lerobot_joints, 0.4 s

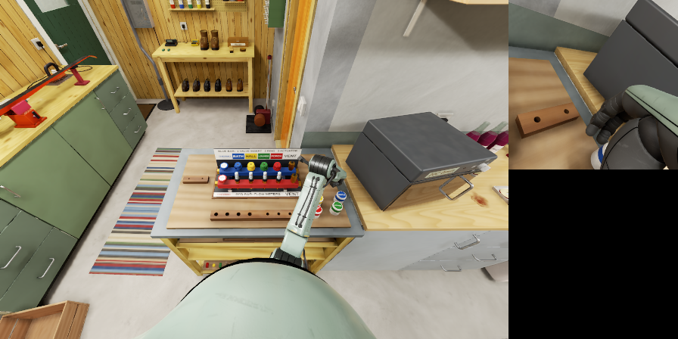R joints 19 22 103 -18 -90 25, 644 -247 998, 3 -2 -100, 65 -76 3, 56, tips 20 19 149, 31 94 150, 8 94 150, -13 48 80. Torso joints 703. Base. Head 7 49. Camera 108 9 1680, 65 8 -75, 12 -99 0
{"j1.pos": 19.3, "j2.pos": 22.3, "j3.pos": 103.2, "j4.pos": -18.0, "j5.pos": -90.4, "j6.pos": 24.8, "grip.pos": 48, "thumb_x.pos": 19.5, "thumb_y.pos": 18.9, "thumb_z.pos": 148.8, "index_x.pos": 30.8, "index_y.pos": 93.6, "index_z.pos": 150.0, "middle_x.pos": 7.9, "middle_y.pos": 93.8, "middle_z.pos": 150.2, "ring_x.pos": -13.1, "ring_y.pos": 48.5, "ring_z.pos": 79.5, "t1.pos": 703.2, "forward.pos": 0.0, "left.pos": 0.0, "turn_left.pos": 0.0, "pan.pos": 7.0, "tilt.pos": 49.0}

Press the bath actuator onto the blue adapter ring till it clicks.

{"j1.pos": 24.7, "j2.pos": 26.5, "j3.pos": 92.4, "j4.pos": -22.6, "j5.pos": -88.5, "j6.pos": 33.7, "grip.pos": 49, "thumb_x.pos": 19.6, "thumb_y.pos": 18.8, "thumb_z.pos": 148.8, "index_x.pos": 30.7, "index_y.pos": 93.6, "index_z.pos": 150.0, "middle_x.pos": 8.6, "middle_y.pos": 93.8, "middle_z.pos": 150.4, "ring_x.pos": -13.2, "ring_y.pos": 48.5, "ring_z.pos": 79.4, "t1.pos": 703.2, "forward.pos": -0.1, "left.pos": 0.0, "turn_left.pos": 0.0, "pan.pos": 6.9, "tilt.pos": 49.0}
